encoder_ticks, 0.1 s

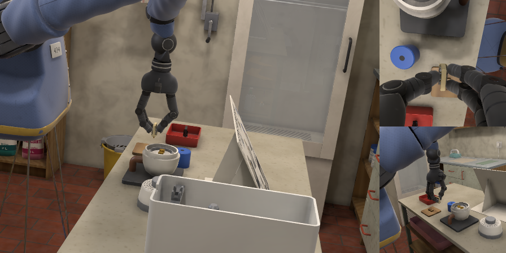R joints 120 20 -111 138 -62 11 27, 470 -16 893, 0 0 -100, -100 3 0, 10, tips 0 -16 176, 15 16 178, -15 16 178. Torso joints 574. Camera 623 -1886 1493, -2 95 -30, 99 6 11
3415,2276,779,3623,1339,2174,2361,10,0,-16,176,15,16,178,-15,16,178,574

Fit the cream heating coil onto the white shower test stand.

3443,2349,764,3636,1322,2202,2305,0,0,9,163,15,-5,169,-15,-5,169,575
